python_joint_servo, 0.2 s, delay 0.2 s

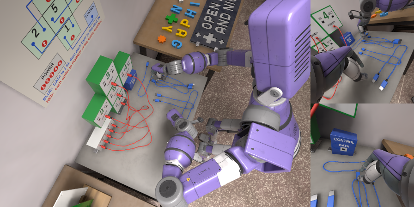R joints 57 27 -47 96 11 -76 74, 568 -114 53, 8 20 -98, 92 -40 0, 5, tips 15 33 124, 16 62 126, 7 44 74, -10 40 66. L joints 111 56 -127 139 17 -47 88, 346 88 99, -8 -16 -98, -88 47 0, 13, tips 15 -27 125, 15 -66 125, 6 -43 75, -10 -40 66. Torso joints 441. Base. Camera 326 401 1094, 15 -32 -93, -91 -41 -1
right.servo_j([1.002, 0.469, -0.822, 1.678, 0.190, -1.325, 1.298])
right.gripper.move(0.005)
right.move_thumb(0.015, 0.033, 0.124)
right.move_index(0.016, 0.062, 0.126)
right.move_middle(0.007, 0.044, 0.074)
right.move_ring(-0.010, 0.040, 0.066)
left.servo_j([1.940, 0.982, -2.209, 2.421, 0.299, -0.818, 1.541])
left.gripper.move(0.013)
left.move_thumb(0.015, -0.027, 0.125)
left.move_index(0.015, -0.066, 0.125)
left.move_middle(0.006, -0.043, 0.075)
left.move_ring(-0.010, -0.040, 0.066)
torso.move(0.441)
base.move(0.000, 0.000, 0.000)

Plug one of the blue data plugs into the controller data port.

right.servo_j([1.034, 0.546, -0.856, 1.660, 0.388, -1.140, 1.011])
right.move_index(0.016, 0.063, 0.126)
left.move_thumb(0.015, -0.026, 0.125)
left.move_index(0.014, -0.066, 0.125)
left.move_middle(0.006, -0.043, 0.074)
left.move_ring(-0.010, -0.040, 0.067)
